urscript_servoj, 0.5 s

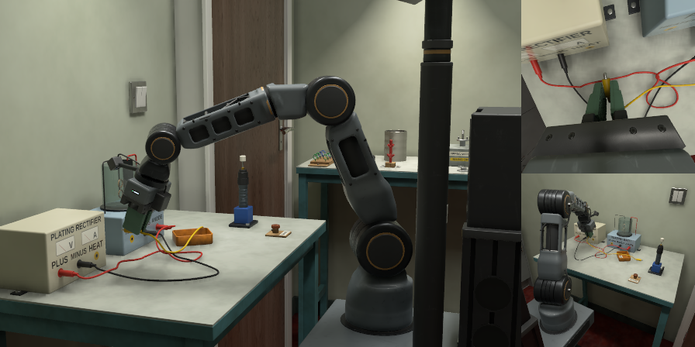R joints -22 14 97 -11 49 27, 540 162 99, 39 0 -92, 1 -100 0, 10. Torso joints 345. Base. Camera -190 1320 416, 36 -92 -16, -93 -36 -1
servoj([-0.3799, 0.2367, 1.6886, -0.1949, 0.8480, 0.4711])
rq_move(227)
set_torso([0.345])
set_base([0.000, 0.000, 0.0000])

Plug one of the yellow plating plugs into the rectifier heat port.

servoj([-0.4300, 0.3449, 1.7032, -0.2338, 0.7314, 0.5534])
rq_move(255)
set_base([0.000, 0.000, 0.0002])
